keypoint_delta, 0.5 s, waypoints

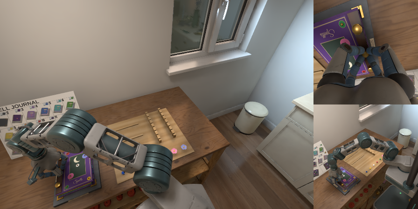R -484 716 290, 0 100 0, -79 0 61, 15, tips 0 -17 156, 16 0 157, 0 17 157, -18 0 157. Base. Camera 794, 0 69 73, 100 0 0

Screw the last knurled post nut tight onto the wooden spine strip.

R500501500476499501526500498t500523486i466500475m500465475r536500475 B500500500
